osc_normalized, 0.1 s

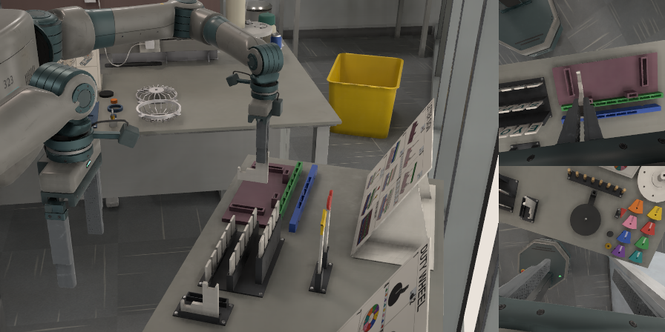R 363 -381 333, 0 0 -100, 0 -100 0, 128. L 590 322 158, 0 0 -100, 16 99 0, 7. Base. Camera 682 -1197 921, -7 88 -46, 100 9 2

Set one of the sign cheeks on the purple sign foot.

[0.000, 0.000, 0.000, 0.000, 0.000, 0.000, -1.00, 0.021, 0.142, -0.016, 0.000, 0.000, 0.000, 1.00, 0.000, 0.000, 0.000]
